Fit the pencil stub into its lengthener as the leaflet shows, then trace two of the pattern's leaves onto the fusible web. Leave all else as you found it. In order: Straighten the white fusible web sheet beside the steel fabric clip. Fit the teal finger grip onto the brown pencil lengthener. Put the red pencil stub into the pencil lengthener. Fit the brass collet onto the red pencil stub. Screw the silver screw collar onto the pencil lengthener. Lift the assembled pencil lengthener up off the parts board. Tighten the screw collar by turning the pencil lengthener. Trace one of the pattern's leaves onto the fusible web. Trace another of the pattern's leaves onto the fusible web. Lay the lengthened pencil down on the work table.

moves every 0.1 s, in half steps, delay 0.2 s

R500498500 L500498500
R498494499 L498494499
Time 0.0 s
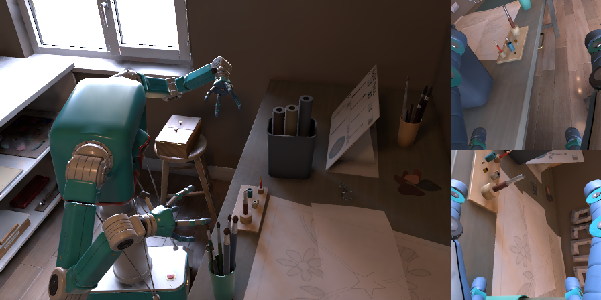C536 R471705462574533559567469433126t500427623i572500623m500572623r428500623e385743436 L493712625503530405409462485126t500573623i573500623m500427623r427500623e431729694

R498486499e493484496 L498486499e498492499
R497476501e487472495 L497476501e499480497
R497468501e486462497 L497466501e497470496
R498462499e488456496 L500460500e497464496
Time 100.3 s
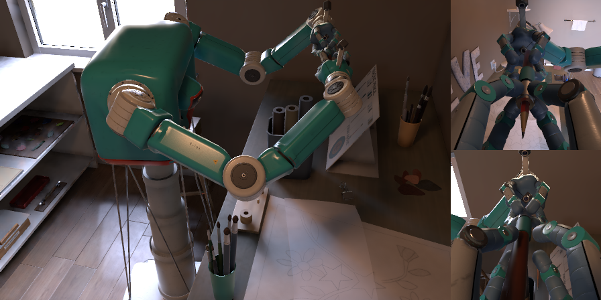C536 R570621517509499600573568494023t500482623i518500623m500518623r481500623e507651435 L571621538491500400439421506010t500512622i512500622m500488623r488500622e522665607

R497496501495500422500 L497496501507498579500i470503477m498532475r530503477
R497496501496500445500 L496496500505500557500i470503477m498532475r530503477e499502497
R498498499498500470500 L497496501503500531500i470503477m498532475r530503477
Li470503477m498532475r530503477
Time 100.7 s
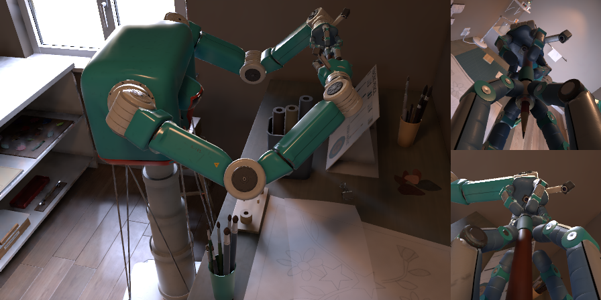C536 R570621517509500600599510491024t500482623i518500623m500518623r481500623e507655439 L571621538491500400499400500010t500512622i512500622m500488623r488500622e522665609

Li470503477m498532475r530503477
Li470503476m498532474r530503477
Li470503476m498532474r530503477
R495494497498500499500 Li470503477m499532475r530503477
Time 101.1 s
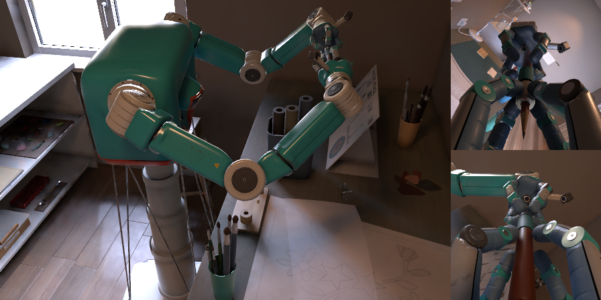C536 R570621517509499600600501491024t500482623i518500623m500518623r481500623e507656439 L571621538491500400508400499010t500512622i512500622m500488623r488500622e522665608

R491492495 Li470503477m498532475r530503477
R491492495 Li470503477m499532475r530503477
R492494493 Li470503477m499532475r530503477
Li470503477m499532475r530503477
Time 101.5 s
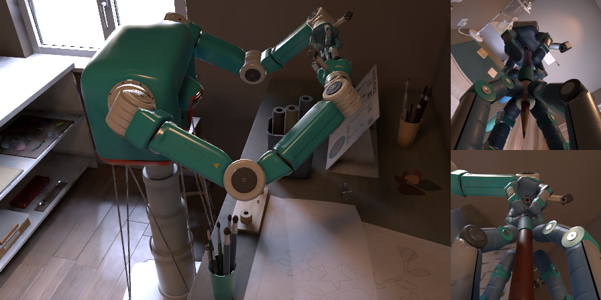C536 R569620516509500600600501491024t500482623i518500623m500518623r481500623e507656439 L571621538491500400508400499010t500512622i512500622m500488623r488500622e522665608

R496496498 Li470503477m499532475r530503477
Li470503477m499532475r530503477
Li470503477m499532475r530503477
Rt500504500i496500500m500496500r504500500 Li470503477m499532475r530503477
Rt500505500i495500500m500495500r505500500 Li470503477m499532475r530503477
Rt500505500i495500500m500495500 Li470503477m499532475r530503477
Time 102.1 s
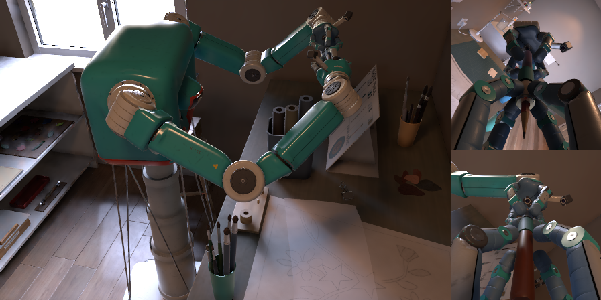C536 R569620515509500600600501491023t500482623i518500623m500518623r481500623e507656438 L571621538491500400508400499010t500512622i512500622m500488623r488500622e522665608

Rt500505500i494500500m500494500r505500500 Li470503477m499532475r530503477
Rt500505500i494500500m500494500r505500500 Li470503477m499532475r530503477
Ri494500500m500496500r505500500 Li470503476m499532475r530503477
Rt500505497i493500496m500492496r507500496 Li470503476m499532475r530503477
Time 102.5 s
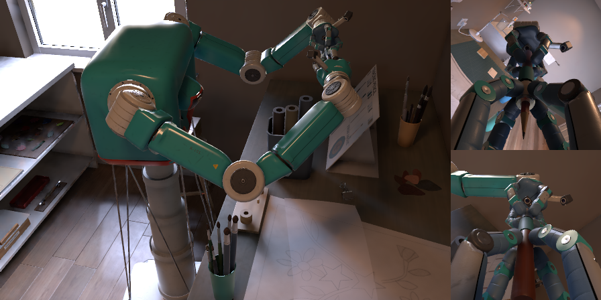C536 R569620515509500600600501491013t500487624i513500624m500513624r486500623e507656438 L571621538491500400508400499010t500512622i512500622m500488623r488500622e522665608

Rt500514491i480500487m500479486r520500487 Li470503477m499532475r530503477
Rt500522485i470500476m500469476r530500477 Li470503477m499532475r530503477
Rt500523483i468500473m500467473r532500474 Li470503477m499532475r530503477
Ri469500475 Li470503477m499532475r530503478
Rm500468474 Li470503477m499532475r530503478
R498496499501500503500 L497496501499500497500i470503477m499532475r530503477
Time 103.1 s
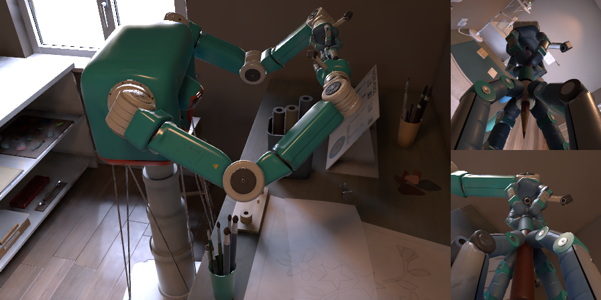C536 R569620515509500600600501491008t500489623i510500622m500511623r488500623e507656438 L571621538491500400508400499010t500512622i512500622m500488623r488500622e522665608

R496496498502500522500 L497496501498500478500i470503477m499532475r530503477
R496498500504500543500 L497498501496500457500i470503477m499532475r530503477
R497498501506500569500 L497498501492500430500i470503477m499532475r530503477
R497498501508500591500 L497498501490500408500i470503477m499532475r530503477
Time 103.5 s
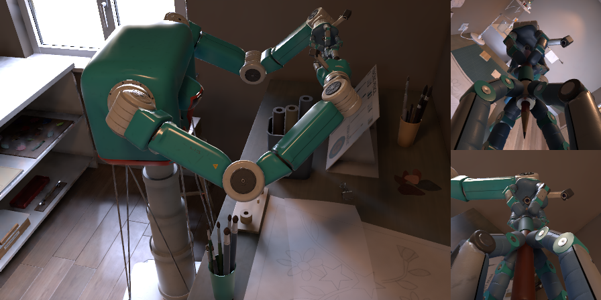C536 R569620515509500600599512491008t500490622i510500622m500511623r488500623e507655438 L571621538491500400497400500010t500512622i512500622m500488623r488500622e522665608

R497496501508500602500t500521485i474500478e496476478 L497496501491500399500i470503477m499532475r530503477e500502491
R496496500508500602500i480500484m499475480r537500473 L497496501492500398500t500479485i469503476m499532475r530503477
R496496498508500602500t500520487i477500480m500474478r538500471 L498496499490500397500i469503476m499532475r529503478
R496496500509498601500 L499498502490502397500i469503476m499532475r529503478
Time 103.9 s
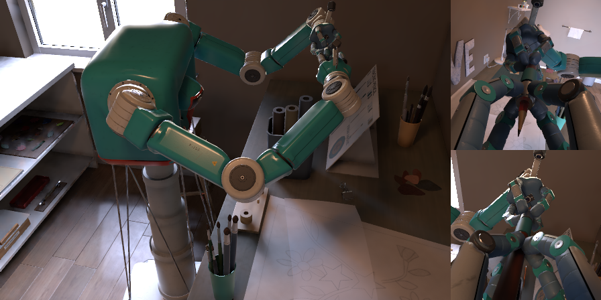C536 R569620516509500600569572493003t500490622i503500619m500507621r482500625e506652434 L570621538491500400435424506010t500512622i512500622m500488623r488500622e522665608

R497498501509500601500 L499498502489500399500t500479486i469503476m499532475r529503478e499502493
R497498501507500600500 L498498499490500401500i469503476m499532474r530503477
R496496500506500581500t499519487r539501470 L496498498492500418500i469503476m499533474r530503477
R496496500504500559500t499519487r539502470e496480486 L497496501494500440500i470503476m499533474r530503477
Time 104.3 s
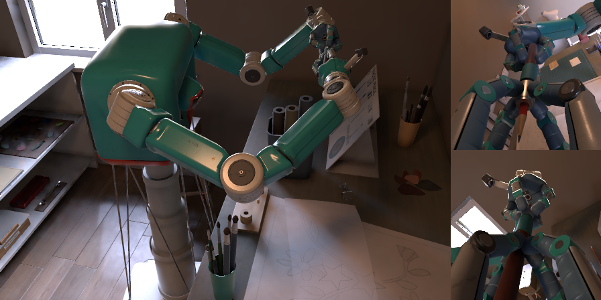C536 R569620515509500600501600500003t500490622i503500619m500507621r482500625e506647430 L571621538491500400401490509010t500511622i512500622m500487623r488500622e522665607

R497496501502500533500t499519487r539502470 L497498501498500467500i470503477m499533474r530503477
Rt499519487r539502470 Li470503477m499533474r530503477
Rt499519487r539502470 Li470503478m499533474r530503477
Rt499519487r539503469 Li470503478m499533474r530503477
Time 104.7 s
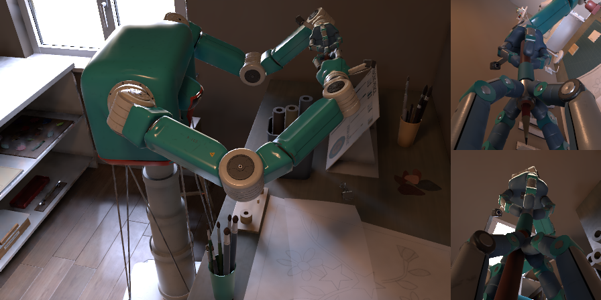C536 R569620515509500600465594503003t500490622i503500619m500507621r482500625e505643428 L570621538491500400404526509010t500511622i512500622m500487623r488500622e522665606

Rt499515491i482500486m500479484r532502479 Li470503478m499533474r531503477
Rt500505498i493500496m500492496r512501495 Li470503477m499533473r531503476
Rt500499500i501500500m500501500r499500500 Li470503478m499533474r531502476
Rt500498500i502500500m500502500r498500500 Li471503478m498533474r531502476
Rt500497500i503500500m500502500r497500500 Li471503478m498533474r531502476
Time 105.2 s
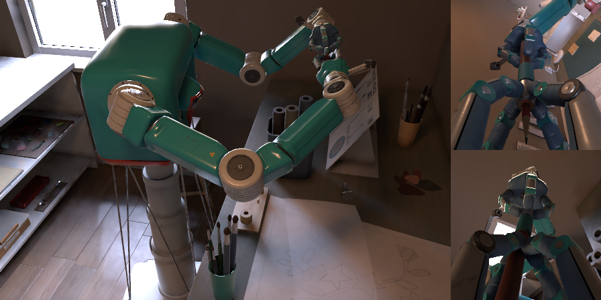C536 R569620515509500600465594503004t500490622i503500619m500507621r481500625e505643428 L570621538491500400404526509010t500511622i511500622m500488623r487500622e522665606

Rt500496500i504500500m500503499r497500499 Li471502478m498533474r531502476
Rt500488500i515500502m500513500r492500498 Li471502478m498533474r531502476
Ri518500503m500516501r495500499 Li471502478m498533474r531502476
Ri516500503m500517501r498500499 Li471502478m498533474r531502476
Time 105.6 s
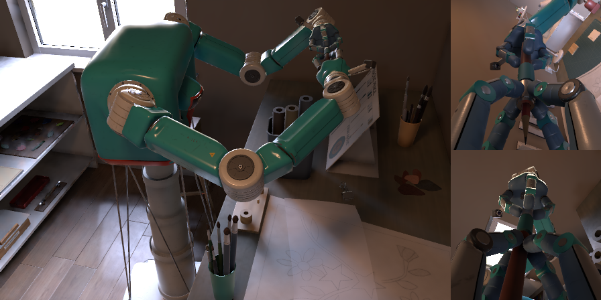C536 R569620515509500600465594503011t500487623i507500620m500511622r478500625e505643428 L570621538491500400404526509010t500511622i512500622m500488623r488500622e522665606

Ri509500502m500508501 L497496501i471502478m498533474r531502476
Rm500501501 Li471502478m498533474r531502476
Rt500499501 Li471502478m498533474r531502476
Li471502478m498533473r531502475
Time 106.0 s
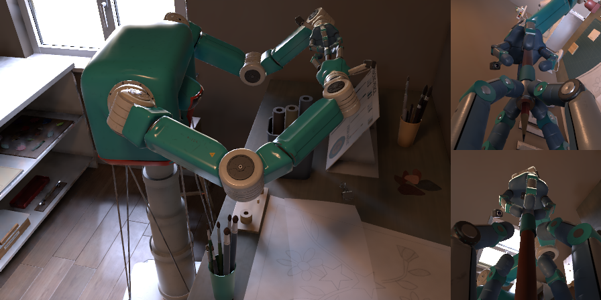C536 R569620515509500600465594503037t500476623i523500623m500527622r474500624e505643428 L570621538491500400404526509010t500511622i512500622m500488623r488500622e522665606

Li471502478m498533473r531502475
Li471502478m498533473r531502475
Ri501500500 Li471502478m498533474r531502476
Li471502478m498533474r531502476
R497498505500502500500 Li471502478m498533473r531502476
R496498512502506501500 Li471502478m498533473r531502475
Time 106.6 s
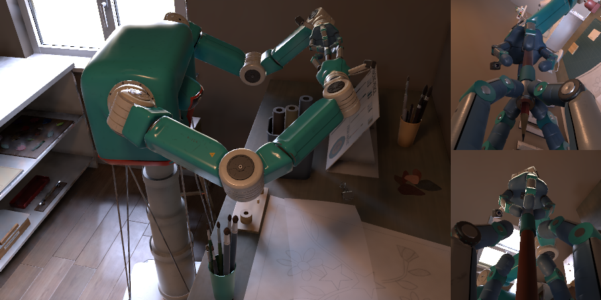C536 R569620515509500600465594503036t500475623i524500623m500525623r475500623e505643428 L570621538491500400404526509010t500511622i512500622m500488623r488500622e522665606

R497500519502508501500 Li471502478m498533473r531502475
R498500521501508498500 Li471502478m498533473r531502475
R499498522501506498500 Li471502478m498533473r531502475
R500498521 Li471502478m498533473r531502475
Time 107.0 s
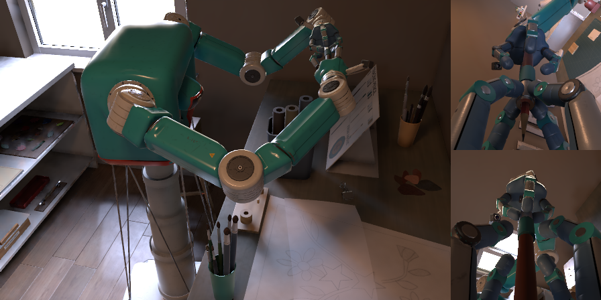C536 R569620518514499599465593506036t500475623i525500623m500525623r475500623e505644428 L570621538491500400404526509010t500511622i512500622m500488623r488500622e522665606

R499496518 Li471502478m498533473r531502475
R500496513 Li471502478m498533473r531502475
R498496508 Lt499480487i471502478m498533473r531502476
Lt499480487i471502478m498533473r531502476
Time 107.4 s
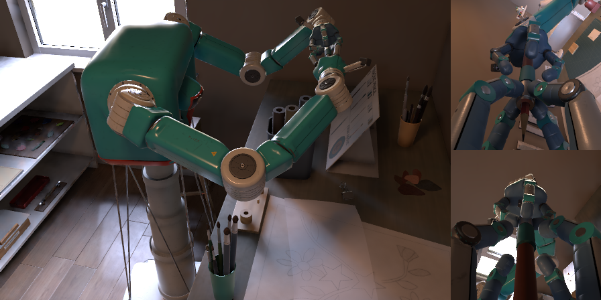C536 R569620522516499599465594507036t500475623i525500623m500525623r475500623e506644429 L571621538491500400404526509010t500511622i512500622m500488623r488500622e522665606

Lt499480487i471502478m498533473r531502475
Li471502479m498533474r531502476
Rt500505500i496500500m500496500r505500500 Li471502479m498533474r531502476
Rt500506500m500495500r506500500 Li471502479m498533474r531502476
Rt500506500i496500500m500495500 Li471502479m498533474r531502476
Rt500506500i495500500m500495500r506500500 Li471502478m498533473r531502475
Rt500506500i495500500m500495500r506500500 Li471502478m498533473r531502475
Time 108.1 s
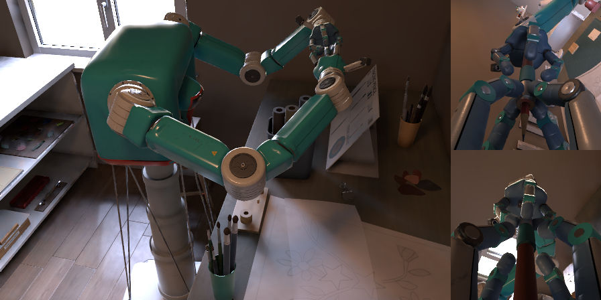C536 R570620522516499599465594507031t500478624i523500623m500523623r477500624e506644430 L571621538491500400404526509010t500512622i512500622m500488623r488500622e522665607

Rt500506500m500495500r506500500 Li471502479m498533474r531502476
Rt500506500i495500500m500494500r506500500 Lt499480487i471502479m498533474r531502476
Rt500506500i495500500m500494500r506500500 Lt499480487i471502478m498533473r531502475
Rt500501499i495500500m500494499r507500499 Lt499480487i471502478m498533473r531502475
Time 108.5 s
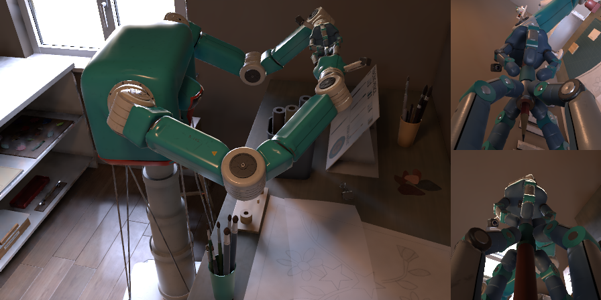C536 R570620522516499599465594507019t500485624i518500623m500517623r484500624e506644430 L571621538491500400404526509010t500512622i512500622m500488623r488500622e522665607

Ri495500500m500499499r501500499 Lt499480487i471502478m498533473r531502475
R497498505t500505498i498500499m500496498r505500498 Lt499480487i471502478m498533473r531502475
Rt500514493i486500492m500483491r517500490 Lt499480487i471502478m498533473r531502475
Rt500522487i475500482m500472481r529500480 Lt499480487i471502478m498533473r531502475
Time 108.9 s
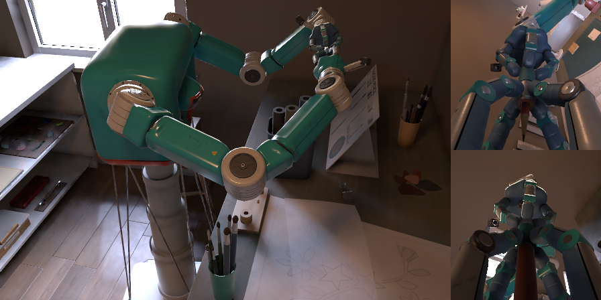C536 R570620522516499599465594507015t500486624i514500624m500515624r486500625e506644430 L571621538491500400404526508010t500512622i512500622m500488623r488500622e522665607

Rt500527482i468500475m500465473r536500472 Lt499480487i471502478m498533473r531502475
Rr535500473 Lt499480487i471502478m498533473r531502475
Rt500525483i470500477m500466474r534500473 Lt499480487i471502479m498533473r531502475
Lt499480487i471502479m498533473r531502475
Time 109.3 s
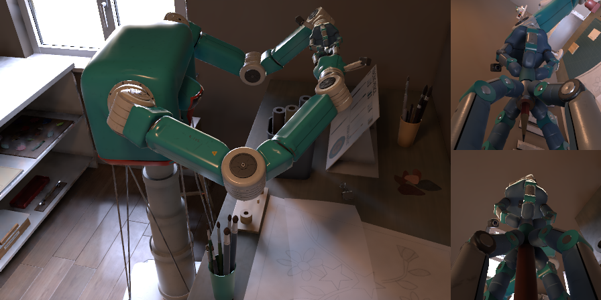C536 R570620523516499599465594507011t500489623i513500622m500513623r488500623e506644430 L571621538491500400404526508011t500512622i512500622m500487623r487500622e522665607

Lt499480487i471502479m498533473r531502475
Lt499480487i471502479m498533473r531502475
Lt500484491i477502485m498526481r525502483
Lt500494497i491501496m499510495r509501495
Lt500501500i501500500m500499500r499500500
Lt500502500i502500500m500498500r498500500
Lt500503500i503500500m500497500r497500500
Lt500504500i504500500m500497500r497500500
Rt500520488i476500484m500473482r527500482 Lt500513500i512500500m500487500r488500500
Rt500519489i478500486m500474484r526500483 Lt500511501m500489500r487500500
Li509500501r491500501
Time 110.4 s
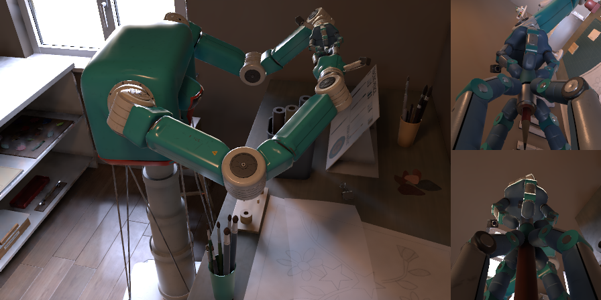C536 R570621523515499599465594507011t500489623i513500622m500513623r488500623e506644430 L570621538491500400404526509017t500515622i515500622m500484623r484500623e522665606

hold
hold
Li501500500
L498498504i501500500
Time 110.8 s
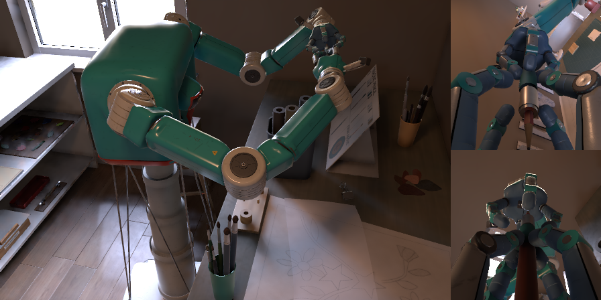C536 R570621523515499599465594506011t500489624i513500622m500514623r488500624e506644430 L570621538491500400404526509039t500526623i526500623m500474623r473500624e522665606

L499498518
L502496535
L503496558
L504496577e499502536
L506496585e498500538
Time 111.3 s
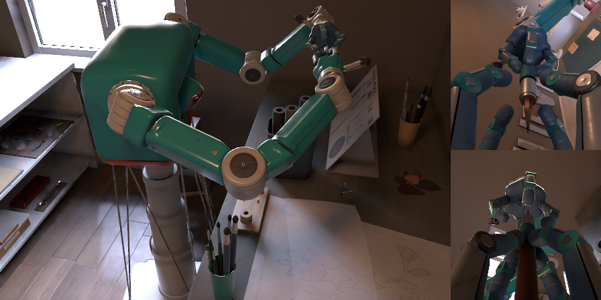C536 R570620523515499599465594506011t500489624i513500622m500514623r488500624e506644430 L571621543491500400404526509039t500526623i526500623m500473623r473500624e522665609

L505498583
L503496565
L500496546
L499498522
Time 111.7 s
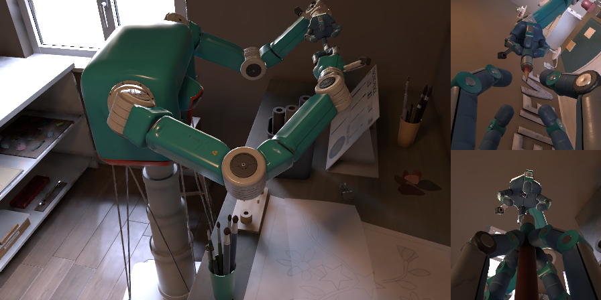C536 R570620523515499599465594506011t500489624i513500622m500514623r488500624e506644430 L573621561491500400404526508039t500526623i526500623m500473623r473500624e522665617

hold
hold
hold
R494506490494498499500
R493518476488496498500
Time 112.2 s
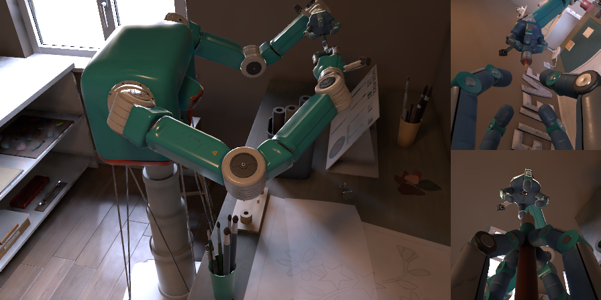C536 R570620523515499599465594506011t500489624i513500622m500514623r488500624e506644430 L573621565491500400404526509039t500526623i526500623m500473623r473500624e522665621

R491536459479494493500
R489556449468490492500
R489572453456488490500
R489584467447484485500 L497496501
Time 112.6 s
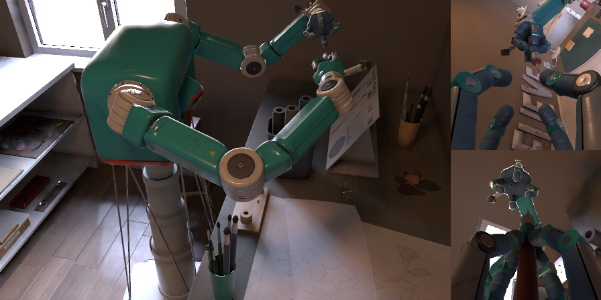C536 R568625518513508599468595497011t500489624i513500622m500514623r488500624e505642427 L573621565491500400404526509039t500526623i526500623m500473623r473500624e522665621

R491592484442482485500
R491598491438480485500e518458517
R492598493436480484500
R492598493434480483500
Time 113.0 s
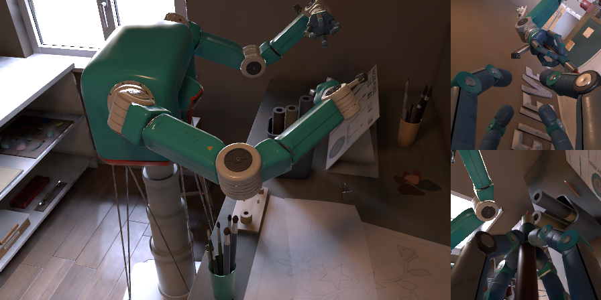C536 R566645510504543590479588458011t500489624i513500622m500514623r488500624e504637425 L573621565491500400404526509039t500526623i526500623m500473623r473500624e522664621

R489598494436480484500m499474483
R489598494439482483500
R492598493444484486500
R493600496450484487500
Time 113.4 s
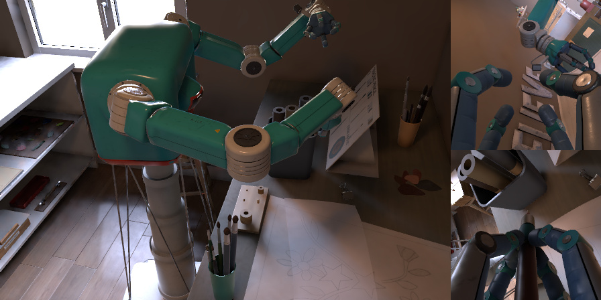C536 R564669508499581559498559419011t500489624i513500622m500514623r488500624e509630431 L573621565491500400404526509039t500526623i526500623m500473623r473500624e522664621

R493600496461488488500e519512540
R493602496471492491500
R496602495476492494500
R496602495476492494500
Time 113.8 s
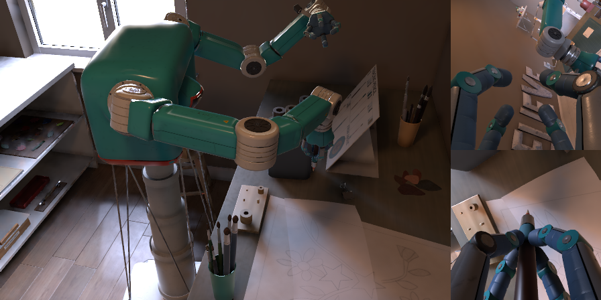C536 R563692506503597525513525404011t500489624i513500622m500514623r488500624e513630440 L573621565491500400404526509039t500526623i526500623m500473623r473500624e522664621

R496598495477494492500
R496588495481494494500
R496566495486496497500m499474483e503528531
R496538498490498497500m499474483
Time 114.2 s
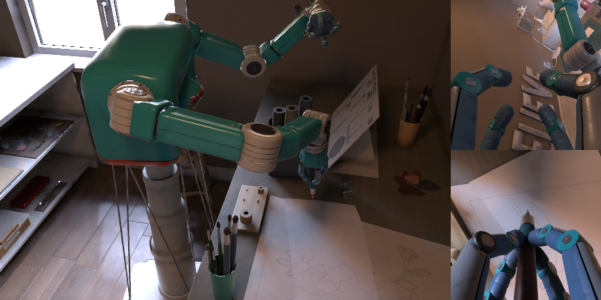C536 R563715504507600507519506402011t500489624i513500622m500514623r488500624e515639447 L573621565491500400404526509039t500526623i526500623m500473623r473500624e522664621

R497516501m499474483
Rm499474483
Rm499474483
Rm499474483
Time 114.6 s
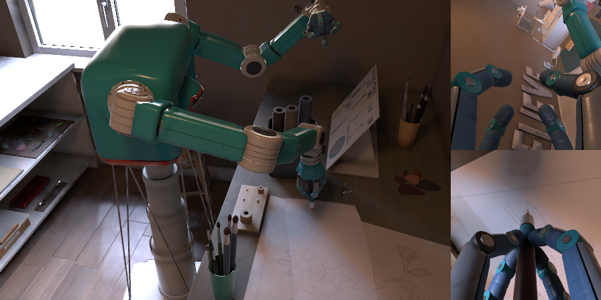C536 R562726504509600499521497402011t500489624i513500622m500514623r488500624e516644452 L573621565491500400404526509039t500526623i526500623m500473623r473500624e522664621

Rm499474483
R499506502m499474483
R500516504m499474483
R502522505m499473483
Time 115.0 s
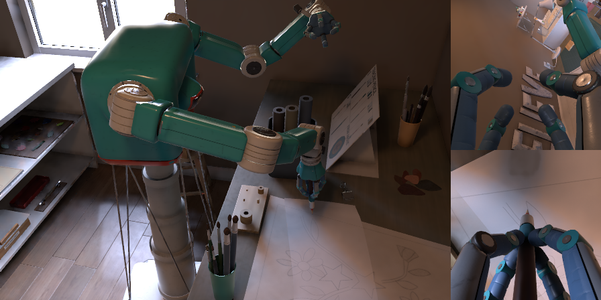C536 R562726504509600499521498402011t500489624i513500622m500514623r488500624e516644452 L573621565491500400404526509039t500526623i526500623m500473623r473500624e522664621

R503522506m499473483
R502518505m499473483
R499512502m499474483
R498506499m499474483
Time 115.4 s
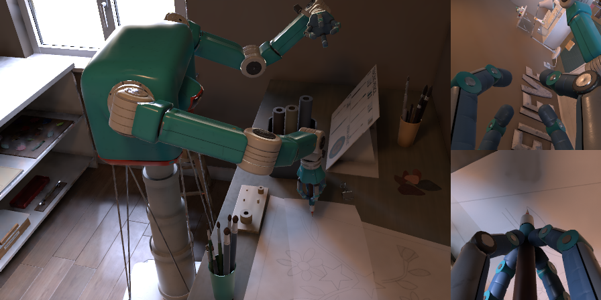C536 R563731505509600499521498402011t500489624i513500622m500513623r488500624e516647455 L573621565491500400404526509039t500526623i526500623m500473623r473500624e522664621

R498504499m498474483
Rt500521487i475500483m499471480r529500480
Rt500523484i472500480m499468476r532500476
Rt500525482i470500477m499466473r534500473
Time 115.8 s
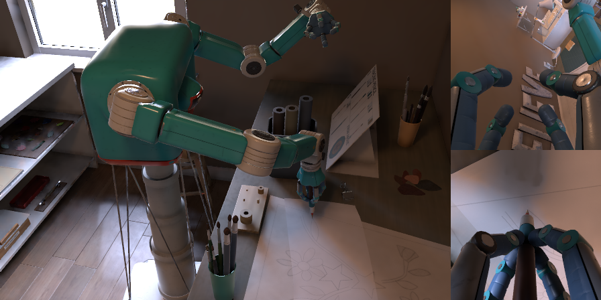C536 R563733505509600499521498402011t500489624i513500622m500513623r488500624e515649456 L573621565491500400404526509039t500526623i526500623m500473623r473500624e522664621

Rm499466473
Rm499466473
R496502498m499466473
R496500495m499466473
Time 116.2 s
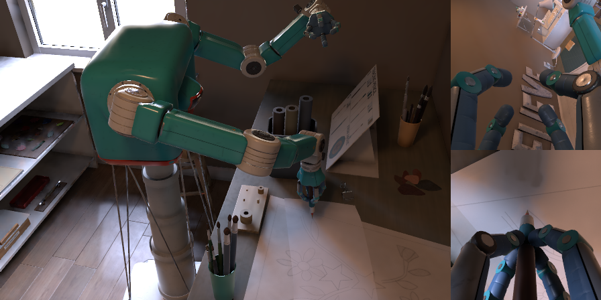C536 R563733505509600499521498402011t500489623i512500622m500513623r488500623e515649456 L573621565491500400404526509039t500526623i526500623m500473623r473500624e522664621

R495500493m499466473
R494500490m499466473
R492500485m499466473
R492500482m499466473
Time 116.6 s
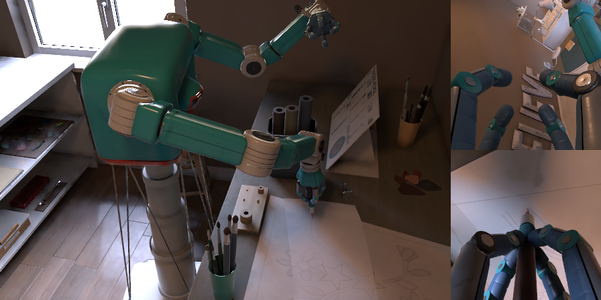C536 R562733504509600500521498402011t500489623i513500622m500513623r488500623e515649455 L573621565491500400404526509039t500526623i526500623m500473623r473500624e522664621

R490500481m499466473
R491500479m499466473
R491500479m499466473
R491500479m499466473
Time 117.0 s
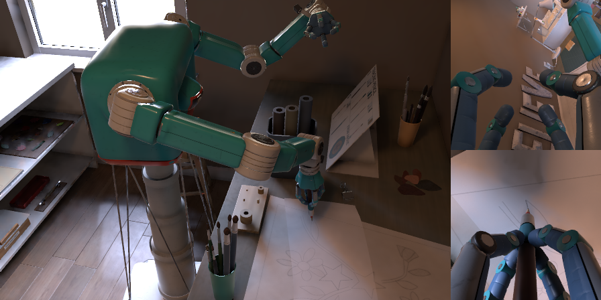C536 R561733500509600500521498402011t500489623i513500622m500513623r488500623e515648451 L573621565491500400404526509039t500526623i526500623m500473623r473500624e522664621

R493500480m499466473
R493500480m498466473
R494500478m498466473
R494500478t499525483m498466473e498494487
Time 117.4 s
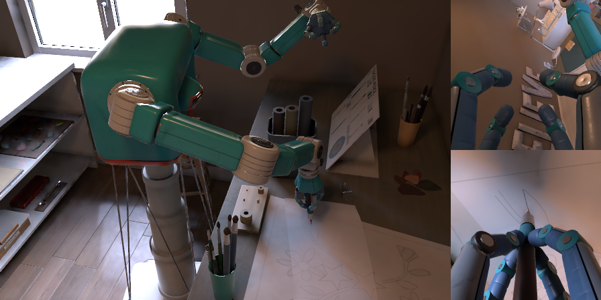C536 R560733497509600500521498402011t500489623i513500622m500513623r488500623e513648448 L573621565491500400404526509039t500526623i526500623m500473623r473500624e522664621

R495500479m498466473
R496500478m498466473
R495502479m498466473
R496500478m498466473
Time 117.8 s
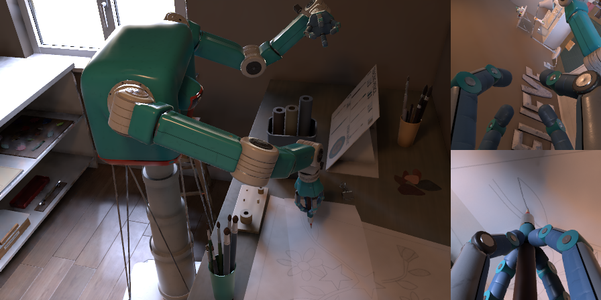C536 R559733492509600500521498402011t500489623i513500622m500513623r488500623e513647444 L573621565491500400404526509039t500526623i526500623m500473623r473500624e522664621

R498500478m498466473
R500500479m498466473
R501500478m498466473
R501500478t499525483m498466473
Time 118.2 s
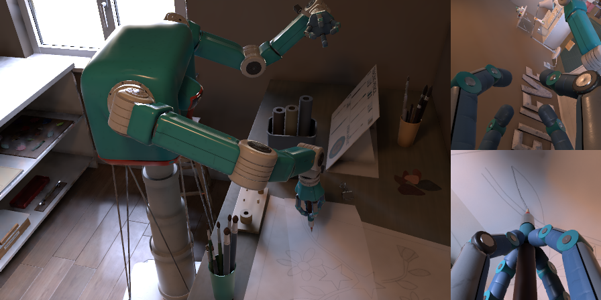C536 R559733488509600500521498402011t500489623i513500622m500513623r488500623e512646441 L573621565491500400404526509039t500526623i526500623m500473623r473500624e522664621

R502500479t499525483m498466473
R506500481t499525483m498466473
R507500479t499525483m498466473
R506500481t499525483m498466473
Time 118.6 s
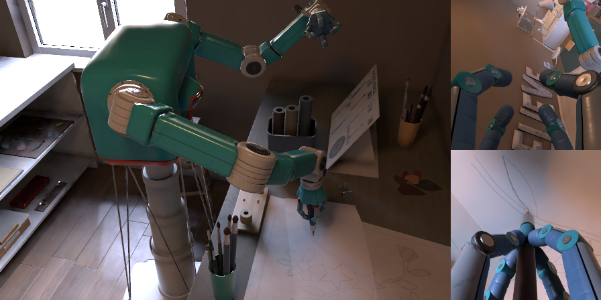C536 R560733484509600500521498402011t500489624i513500622m500513623r488500623e511646439 L573621565491500400404526509039t500526623i526500623m500473623r473500624e522664621

R504500484t499525483m498466473
R504500488t499525483m498466473
R502500492t499525483m498466473
Rt499525483m498466473
